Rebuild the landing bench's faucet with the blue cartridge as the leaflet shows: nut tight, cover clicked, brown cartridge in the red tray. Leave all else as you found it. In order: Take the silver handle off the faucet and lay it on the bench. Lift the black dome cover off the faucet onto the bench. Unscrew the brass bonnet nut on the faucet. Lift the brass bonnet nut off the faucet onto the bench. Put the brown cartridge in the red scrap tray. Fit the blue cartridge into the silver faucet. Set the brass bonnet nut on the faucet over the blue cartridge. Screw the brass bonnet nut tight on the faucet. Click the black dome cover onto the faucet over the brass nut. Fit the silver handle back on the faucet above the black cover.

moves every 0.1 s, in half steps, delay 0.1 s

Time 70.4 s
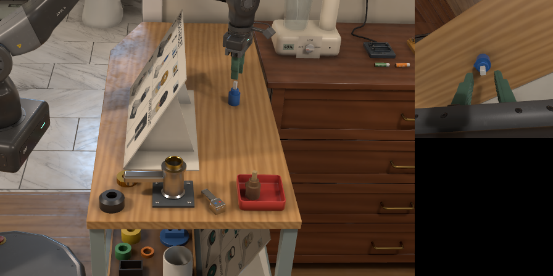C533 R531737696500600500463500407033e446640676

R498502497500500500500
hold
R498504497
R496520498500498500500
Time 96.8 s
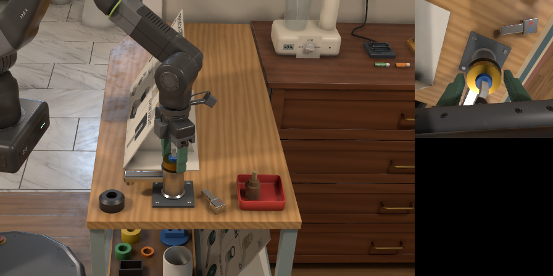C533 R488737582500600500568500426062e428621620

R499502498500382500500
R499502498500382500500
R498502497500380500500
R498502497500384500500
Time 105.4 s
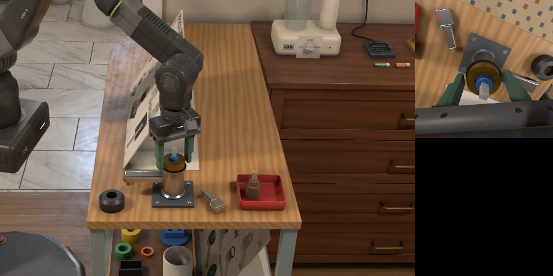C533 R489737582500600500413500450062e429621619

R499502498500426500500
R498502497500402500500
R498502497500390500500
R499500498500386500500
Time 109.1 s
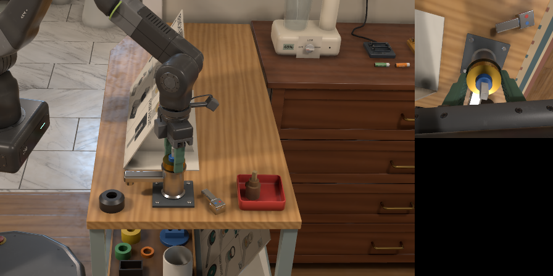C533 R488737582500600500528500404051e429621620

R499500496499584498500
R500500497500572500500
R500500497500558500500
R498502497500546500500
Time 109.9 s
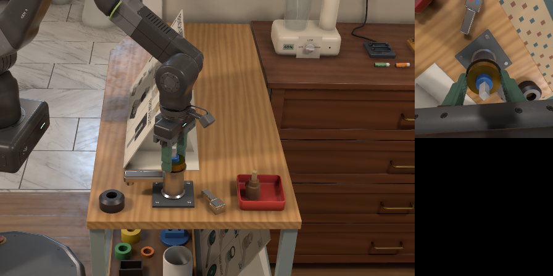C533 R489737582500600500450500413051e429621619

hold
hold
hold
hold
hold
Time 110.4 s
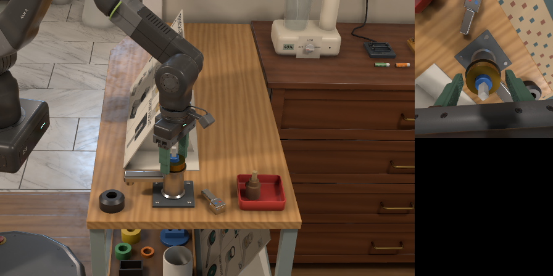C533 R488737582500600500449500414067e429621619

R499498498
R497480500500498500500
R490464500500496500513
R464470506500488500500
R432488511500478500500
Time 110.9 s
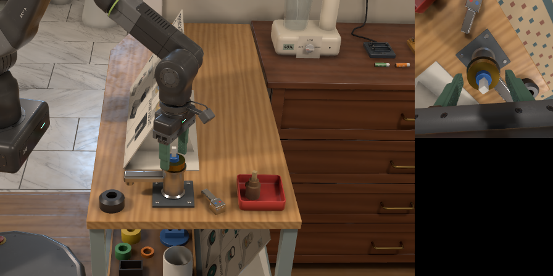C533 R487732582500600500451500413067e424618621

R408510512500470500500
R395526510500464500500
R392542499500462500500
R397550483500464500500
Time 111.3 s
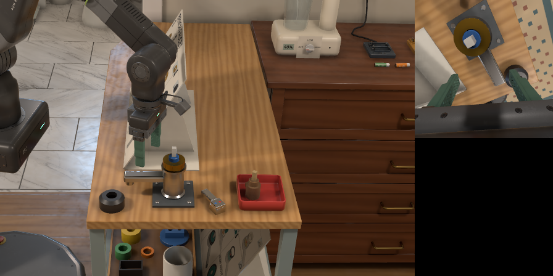C533 R467735585500600500473500404080e415612622

R419554460500466500500
R444552440501468502500
R473540437501472502500
R496526447500480500500
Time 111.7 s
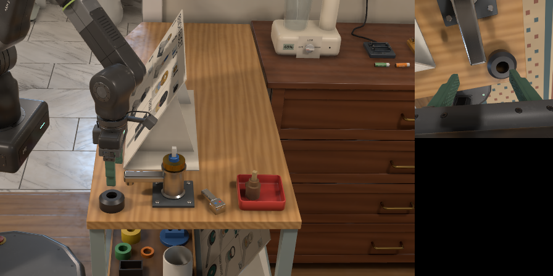C533 R452746576500600500497500400080e416615613

R503514469497490500500
hold
R498500497500500500500
hold
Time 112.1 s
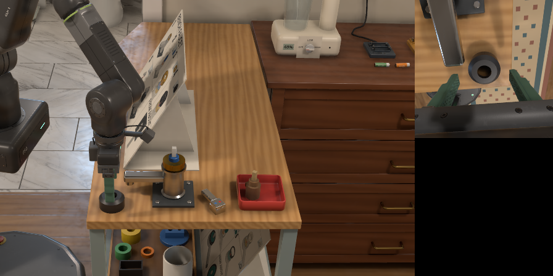C533 R453748571500600500504500400080e417617610

hold
R500526497
R502548496
R499556496
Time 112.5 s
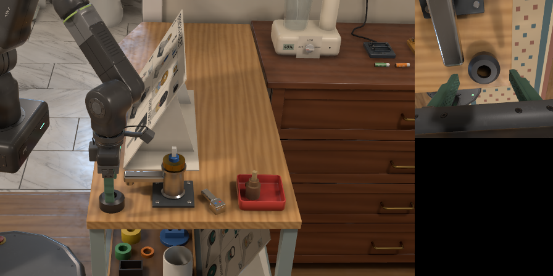C533 R453751571500600500504500400080e420619608

R499546496
R499528498
hold
hold
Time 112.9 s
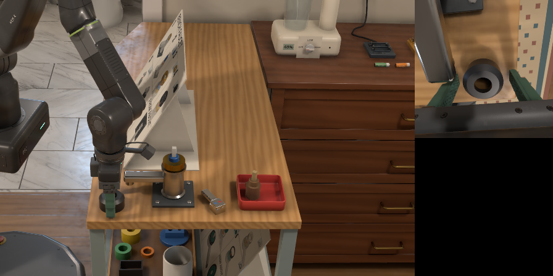C533 R453759570500600500504500400080e423623606

R498502497500500500460
R498502497500500500460
R499502498500500500460
R499500498500500500460
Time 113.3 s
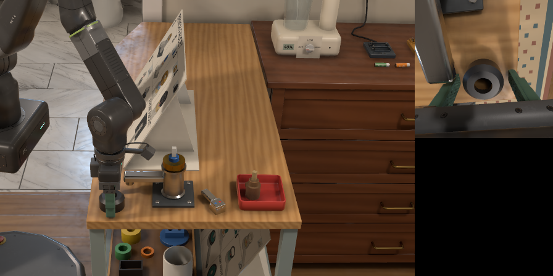C533 R453759570500600500504500400066e424623606

R499502498500500500460
R498502497500500500490
R498502497500500500490
R499502498500500500490
R499502498
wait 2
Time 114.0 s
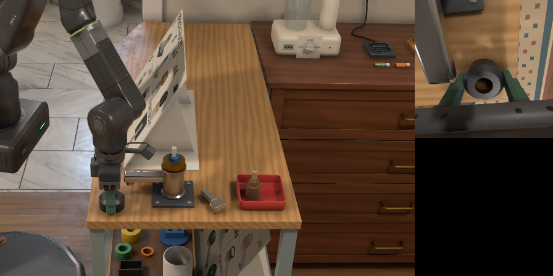C533 R453759570500600500504500400058e424623606

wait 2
R501484489
R508466478
R523446464
R539434459
R553424470
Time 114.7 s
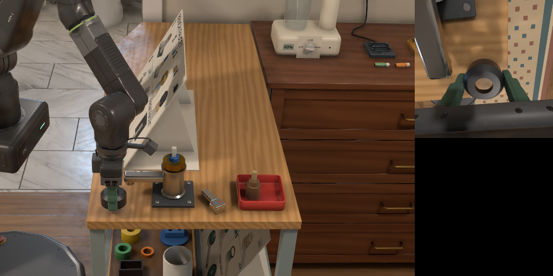C533 R457750565500600500504500400058e420620607

R562420491
R565422514
R566428532
R566434544
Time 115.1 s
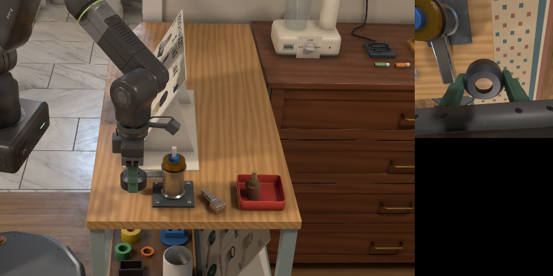C533 R470734565500600499504499400058e419617613

R565442553
R560454557
R554470554
R538492541
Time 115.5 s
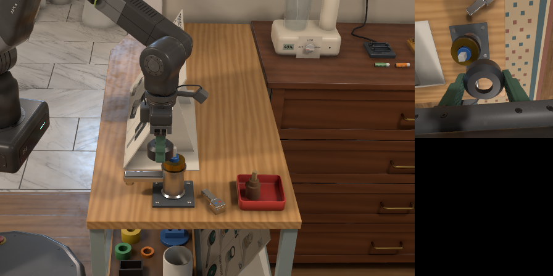C533 R484722577500600499504499400058e420615621

R524510527
R510512513
R502506503
hold
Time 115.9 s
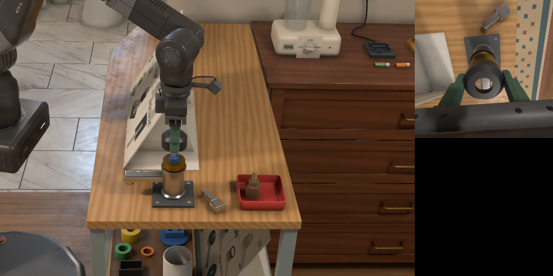C533 R489723582500600500504500400058e422616622

hold
R498526497
R498550497
R498556497
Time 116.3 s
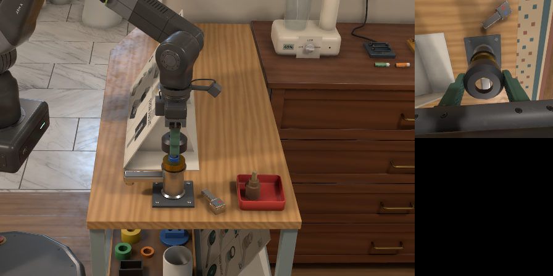C533 R489728582500600500504500400058e425618621

R498550497
R499544498
R499538498
R499534498
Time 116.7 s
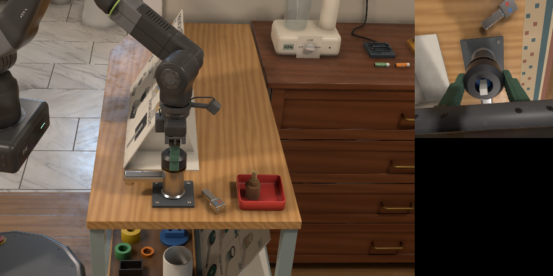C533 R489737582499600500504500400058e429621620

R498532497
R498530497
R498528497
R498518497
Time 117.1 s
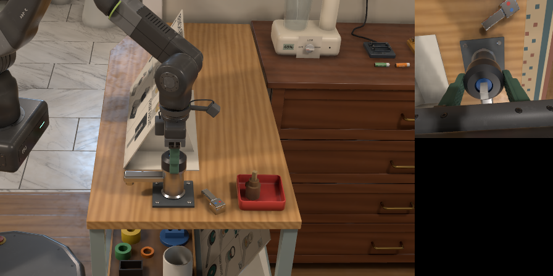C533 R489737582500600500504500400058e429622619

R498506497
R498504497
R498502497
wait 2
R498502497500500500517
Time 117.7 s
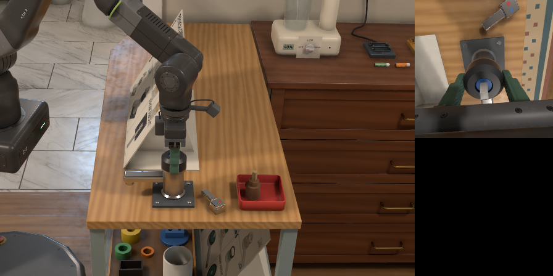C533 R489737582500600500504500400058e429621620

hold
hold
hold
hold
R499502498
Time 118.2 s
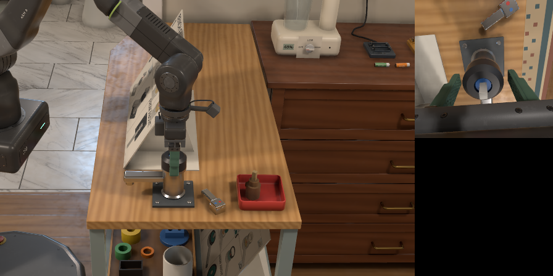C533 R488737582500600500504500400075e429621620

R499490498
R499470498
R502456496500506500500
R509456493500516500500
R532472482500532500475
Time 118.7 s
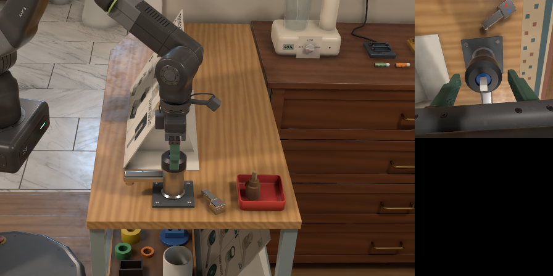C533 R489731582500600499501499400075e426619621

R558500469500550500500
R576528460502566499500
R582548458502574499500
R574562461500576500500
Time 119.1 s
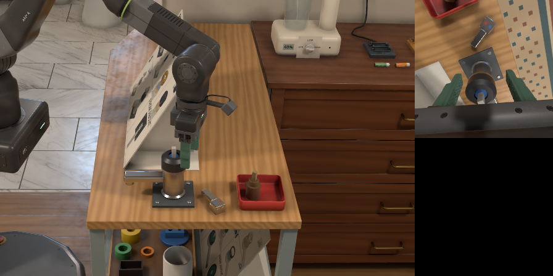C533 R502732575500600500462500407050e437630616

R562574469500576500500
R544574475499566498500
R524562486499550498500
R509540493500532497500
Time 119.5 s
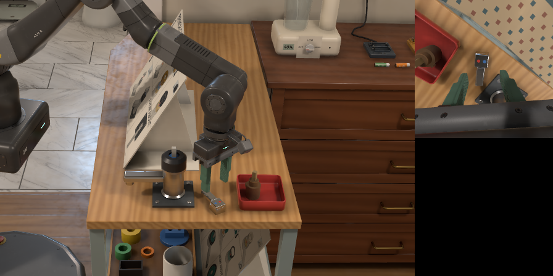C533 R513745570499600500424499435050e446642612

R500518497500514497500
hold
hold
R499502498
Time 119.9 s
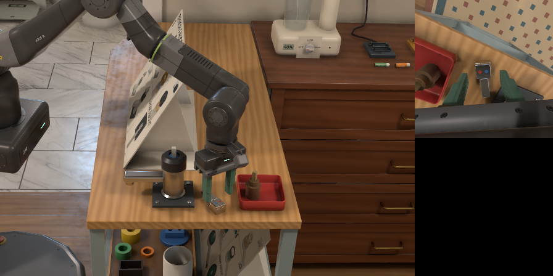C533 R515750569500600500416500446050e448645611

R499514498
R500532497
R500544497
R500546497
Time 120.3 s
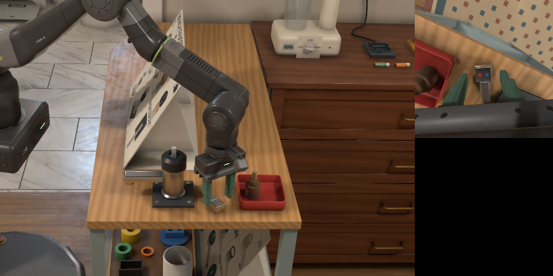C533 R515755569500600500416500446050e450648610

R499536498
hold
hold
hold
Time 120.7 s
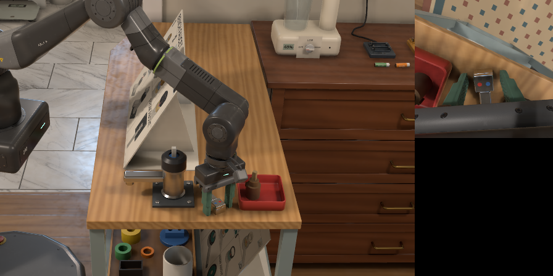C533 R515760569500600500416500446050e451650609

R499502498500500500460
R499502498500500500460
R499502498500500500460
R498500497500500500460
R498500497500500500473
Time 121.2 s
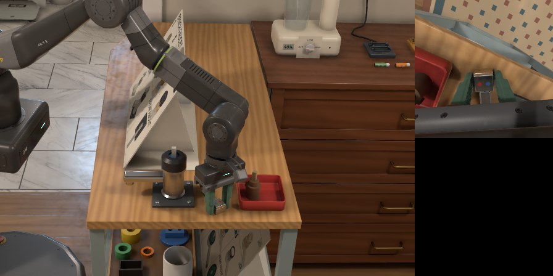C533 R515760569500600500416500446027e451650609

hold
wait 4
R499482498500496500500
R499458498500488500500
R496430501500472500500
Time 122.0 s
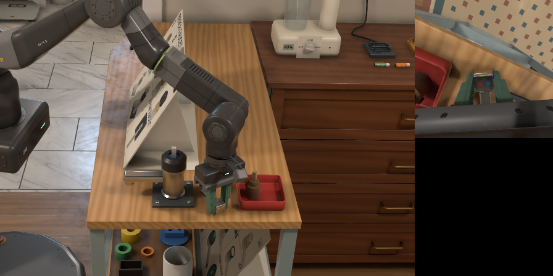C533 R515758569500600500416500445027e451649610

R491414502500458500500
R485404504500450500500
R481402508501448502500
R470404514501448502500
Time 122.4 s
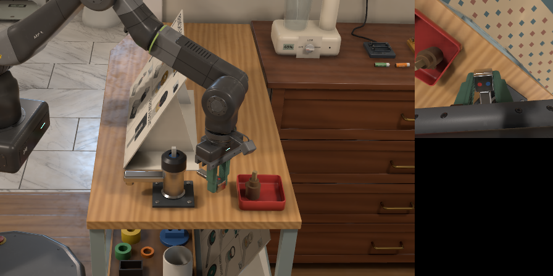C533 R513738570500600499438500421027e443637613

R458412518500448500500
R442426526500448500500
R428442532501450502500
R421474535501450502500
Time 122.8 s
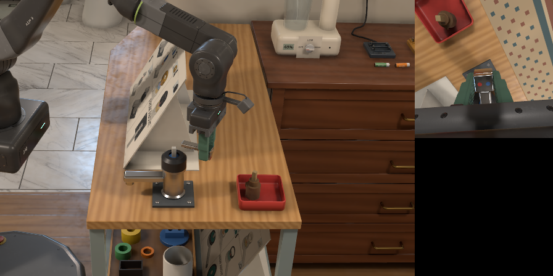C533 R505722574501600499468500405027e433626617

R423504535501454502500
R442524526501464502500
R466530515500474500500
R485522504500486500500
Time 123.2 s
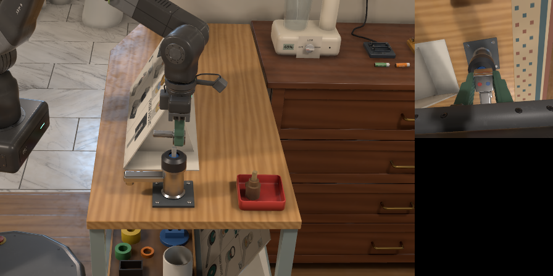C533 R489721582500600500503500400027e422616622

R494508499
hold
hold
R499502498
R498506497
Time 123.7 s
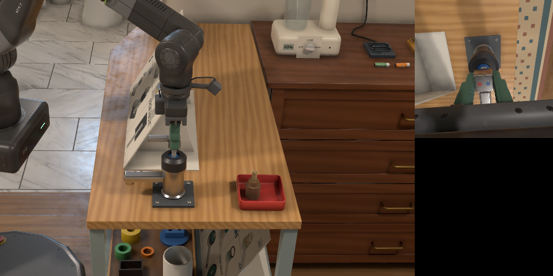C533 R489723582500600500507500400027e422616622

R496510498
R496512498
R499512498
R499514498
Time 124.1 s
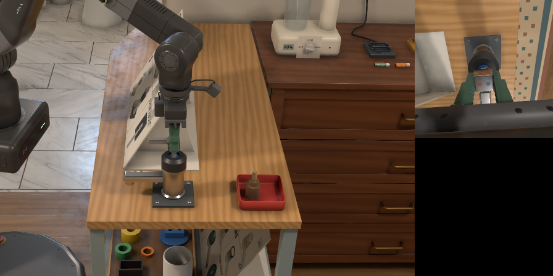C533 R488725582500600500507500400027e423617622

R499514498
R498514497
R498512497
R498512497
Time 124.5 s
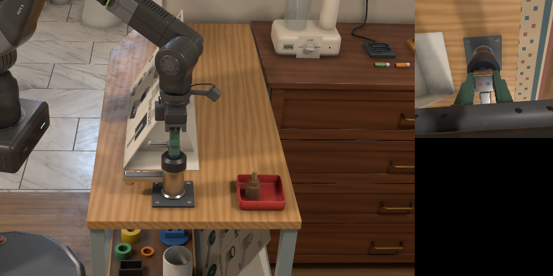C533 R488728582500600500507500400027e424618621

R497510500
hold
hold
R498500497
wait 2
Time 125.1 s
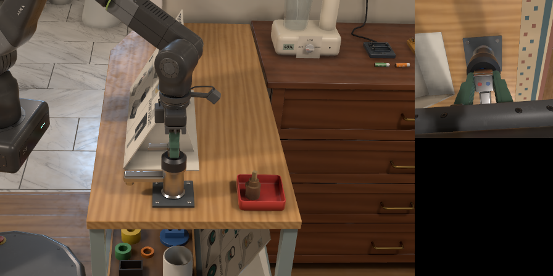C533 R488729582500600500507500400027e425618621

hold
R499502498500500500525
hold
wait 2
R499500498500500500538
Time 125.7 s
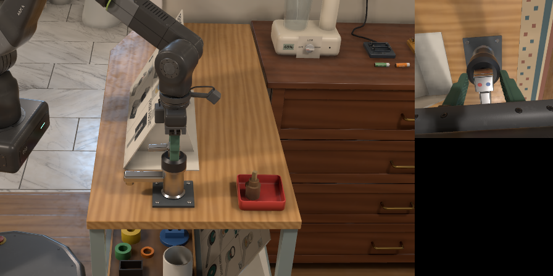C533 R488729582500600500507500400052e425618621

R497486500
R497466500
R498440497
R498418497
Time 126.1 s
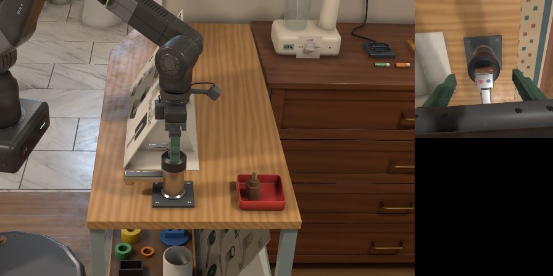C533 R488725582500600500507500400090e423617622

R498406497
R499406498
R499422498
R499442498
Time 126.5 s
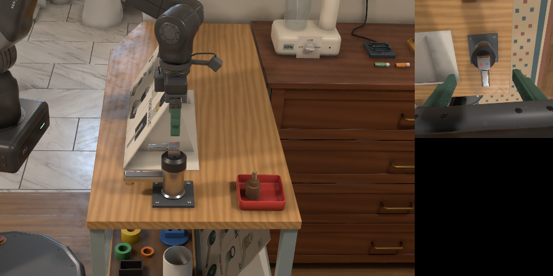C533 R488704582500600499507499400090e415611625

R498468497
R498488497
hold
R499502498
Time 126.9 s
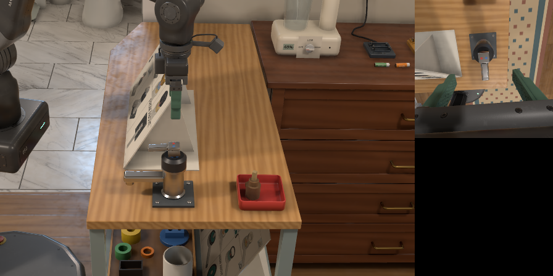C533 R488698582500600500507500400090e414610625

hold
hold
hold
hold
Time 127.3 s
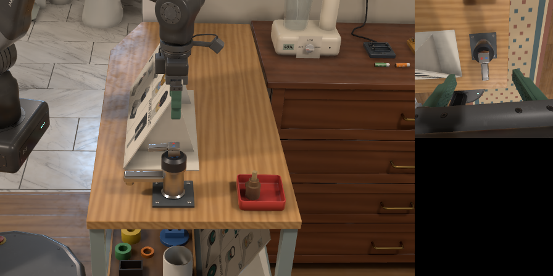C533 R488698582500600500507500400090e414610625

hold
hold
hold
hold
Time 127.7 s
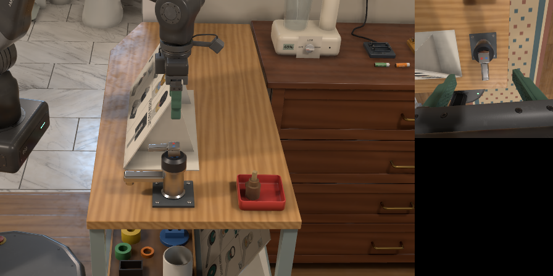C533 R488698582500600500507500400090e414610625

done
